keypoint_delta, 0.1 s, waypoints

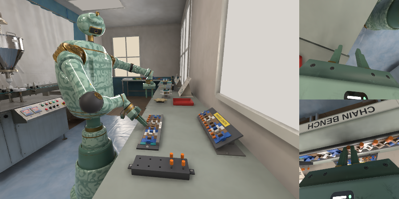R -34 335 823, 70 71 -10, 14 0 99, 10. L -7 245 1266, 0 100 1, -100 0 -7, 42. Base. Camera 365, 0 21 98, 100 2 0

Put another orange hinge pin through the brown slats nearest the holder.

R502500499503500510499500489 L500501500499499501499499500 B500501500
